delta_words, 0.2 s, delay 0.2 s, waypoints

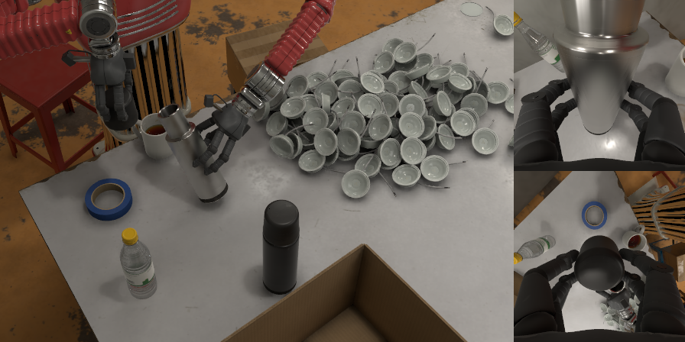R -305 1072 1062, -1 100 1, 1 -1 100, 56, tips 18 -36 146, 18 36 146, -18 36 146, -18 -36 146. L -149 1270 1075, -66 58 -48, -33 35 88, 65, tips 19 40 146, 18 -41 146, -18 -41 146, -18 40 146. Camera 1402, -1 78 63, 100 1 0

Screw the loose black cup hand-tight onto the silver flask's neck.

R right 77 up 17 away 28 ccw 60 tipright 1 close 15t499534488i504452479m504453480r504547481 L left 1 down 1 near 21 tipaway 10 ccw 8 tipleft 20 close 14t500465489i500549482m500550482r500451481
